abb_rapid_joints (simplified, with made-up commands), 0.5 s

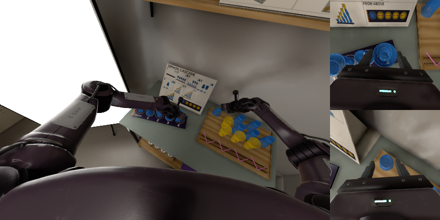R joints 43 46 -54 56 -37 -10 -118, 659 -384 884, 55 13 -82, 22 -97 -1, 60. L joints 74 11 -116 75 -27 -26 -66, 565 -62 887, 48 -30 -82, -53 -85 0, 68. Torso joints 864. Base. Camera 128 5 1563, 56 5 -83, 9 -100 0
T_ROB_R: MoveAbsJ [42.8,46.3,-53.9,56.0,-36.9,-10.0,-117.5], v10, fine, tool0;
T_ROB_R: g_MoveTo 60.1;
T_ROB_L: MoveAbsJ [74.2,10.8,-115.6,75.4,-27.2,-25.8,-65.6], v10, fine, tool0;
T_ROB_L: g_MoveTo 68.4;
Set_torso [863.7];
Set_base [0.0,0.0,0.0];

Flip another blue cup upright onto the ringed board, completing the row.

T_ROB_R: MoveAbsJ [42.7,46.3,-53.9,56.2,-36.9,-10.1,-117.4], v10, fine, tool0;
T_ROB_L: MoveAbsJ [70.2,5.1,-116.5,63.5,-24.5,-21.4,-68.3], v100, fine, tool0;
T_ROB_L: g_MoveTo 67.8;
Set_base [0.0,-0.2,0.0];
